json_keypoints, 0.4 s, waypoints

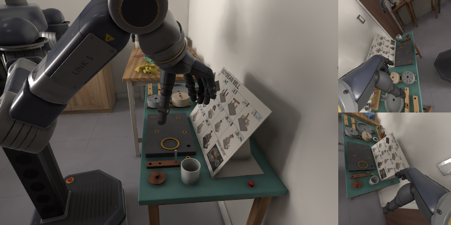R 440 -509 1094, 0 0 -100, 82 58 1, 96, tips 15 -12 123, 21 106 124, 4 106 125, -13 107 122, -28 104 102. L 440 207 1093, 0 0 -100, -26 97 0, 63, tips 15 6 125, 15 -100 126, 6 -44 74, -10 -40 66, -21 -39 60. Base. Camera 321 -861 1301, 22 83 -51, 97 -26 -1
{"right": {"points": [439.5, -509.3, 1214.3, 392.5, -542.1, 1094.0, 487.4, -475.4, 1094.6], "thumb": [15.0, -12.0, 123.1], "index": [21.1, 105.6, 124.2], "middle": [4.0, 106.3, 125.3], "ring": [-12.5, 106.7, 121.6], "little": [-28.1, 104.4, 102.2]}, "left": {"points": [440.3, 206.4, 1213.5, 429.5, 246.7, 1093.5, 450.9, 166.5, 1093.4], "thumb": [15.3, 6.2, 124.8], "index": [15.3, -99.8, 125.5], "middle": [6.0, -43.9, 73.9], "ring": [-10.2, -40.1, 65.6], "little": [-21.3, -39.0, 59.7]}, "base": [0.0, 0.0, 0.000]}

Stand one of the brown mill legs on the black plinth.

{"right": {"points": [439.8, -509.7, 1214.0, 392.8, -542.4, 1093.6, 487.7, -475.8, 1094.3]}, "left": {"points": [440.6, 205.9, 1213.5, 429.9, 246.0, 1093.5, 451.1, 166.2, 1093.4], "thumb": [15.1, 7.2, 124.0], "index": [15.5, -99.4, 125.7], "middle": [6.0, -43.9, 73.8], "ring": [-10.3, -40.1, 65.6], "little": [-21.1, -38.6, 60.0]}, "base": [30.6, 74.0, -0.228]}
